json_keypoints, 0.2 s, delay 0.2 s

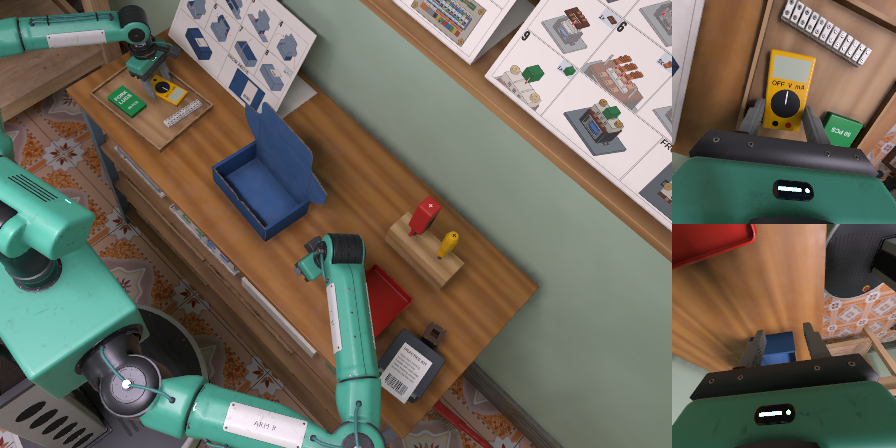R 518 -214 130, 0 34 -94, -100 0 0, 56. L 561 462 22, 8 -19 -98, -94 -35 -1, 56. Base. Camera 79 -548 1446, 37 25 -89, 75 -65 13
{"right": {"points": [518.4, -255.1, 242.8, 556.2, -213.8, 130.1, 480.4, -214.0, 130.2]}, "left": {"points": [551.6, 485.0, 139.5, 525.7, 448.9, 21.8, 596.3, 475.6, 22.3]}, "base": [0.0, 0.0, 0.000]}

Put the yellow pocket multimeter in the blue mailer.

{"right": {"points": [518.5, -255.1, 242.8, 556.3, -213.8, 130.1, 480.4, -213.9, 130.1]}, "left": {"points": [551.0, 480.4, 165.1, 530.9, 446.2, 47.5, 590.1, 469.1, 47.9]}}
